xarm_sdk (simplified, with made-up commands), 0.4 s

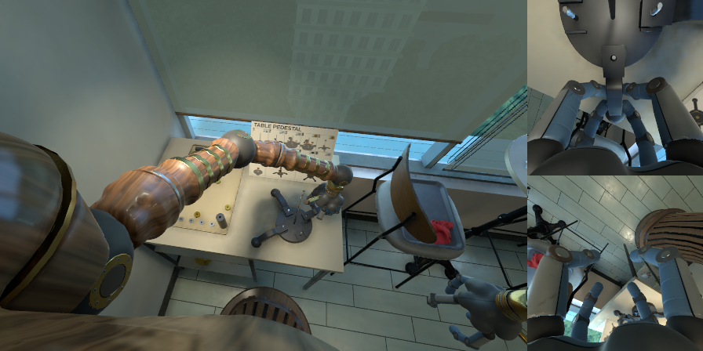R 304 -500 1133, 0 0 -100, 0 100 0, 80, tips 0 -50 179, 50 0 179, 0 50 179, -50 0 179. L 606 -95 930, -5 6 -100, 7 100 6, 33, tips 0 27 177, 26 -5 177, 4 -26 177, -25 3 176. Base. Camera 104 17 1902, 52 17 -84, 31 -95 0
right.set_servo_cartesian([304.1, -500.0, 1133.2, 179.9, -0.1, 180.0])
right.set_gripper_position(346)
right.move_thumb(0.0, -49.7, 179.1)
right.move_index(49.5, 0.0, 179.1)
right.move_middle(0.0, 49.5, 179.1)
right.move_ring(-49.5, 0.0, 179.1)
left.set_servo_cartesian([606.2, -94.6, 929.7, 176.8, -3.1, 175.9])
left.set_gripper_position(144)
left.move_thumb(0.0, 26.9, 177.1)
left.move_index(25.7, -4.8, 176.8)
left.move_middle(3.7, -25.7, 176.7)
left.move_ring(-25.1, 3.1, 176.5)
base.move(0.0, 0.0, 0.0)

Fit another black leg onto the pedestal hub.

right.set_servo_cartesian([303.9, -500.1, 1133.2, 179.9, -0.1, 180.0])
right.move_thumb(0.0, -49.6, 179.2)
right.move_index(49.6, 0.0, 179.2)
right.move_middle(0.0, 49.6, 179.2)
right.move_ring(-49.6, 0.0, 179.2)
left.set_servo_cartesian([605.6, -93.1, 926.7, 178.0, -2.1, 175.9])
left.set_gripper_position(77)
left.move_thumb(3.0, 7.0, 166.1)
left.move_index(0.7, 15.3, 160.8)
left.move_middle(-15.2, -1.5, 161.6)
left.move_ring(-1.0, -15.6, 160.4)
base.move(-0.1, 0.0, 0.0)
